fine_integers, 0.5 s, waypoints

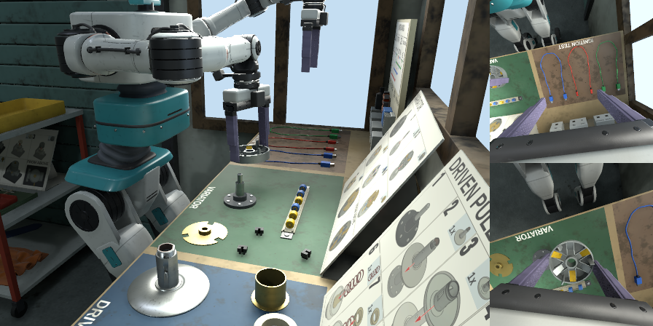R 378 -47 896, 6 -2 -100, 38 92 1, 103. L 460 300 1081, 0 0 -100, 0 100 0, 128. Base. Camera 680 -951 1217, -31 89 -35, 94 33 0
37826,-4737,89624,6022,30194,-78,10348,45992,30003,108150,1,-31415,38,12800,0,0,0

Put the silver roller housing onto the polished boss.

38307,-14123,90709,9975,28415,-764,9338,45989,30056,108067,1,-31412,15,12800,-14,-3,-2
